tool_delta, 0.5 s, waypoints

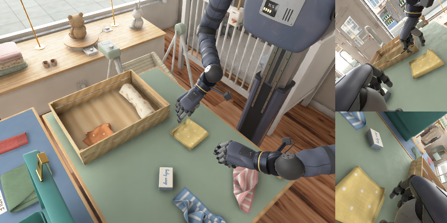R 98 736 669, -18 98 9, -72 -6 -69, 29, tips 15 16 124, 15 77 125, 6 44 75, -10 40 66, -21 39 59. L 215 686 435, -31 93 21, 76 38 -53, 30, tips 15 -16 124, 15 -78 125, 7 -44 75, -10 -40 66, -22 -40 59. Base. Camera 1604, 2 72 69, 100 -3 0

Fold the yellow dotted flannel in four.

R534472485495521501501t500500500i500500500m500500500r500500500l500500500 L500500500500500500501t500500500m500500500l500500500 B500500500
